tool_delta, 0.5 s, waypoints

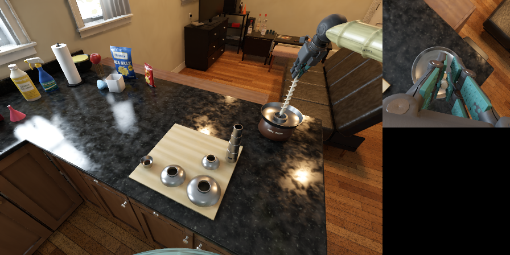R 491 383 808, 0 91 42, 100 0 1, 10. Base. Head 18 42. Camera 740, 0 67 74, 100 0 0

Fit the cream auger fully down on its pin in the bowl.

R493500515500500500490
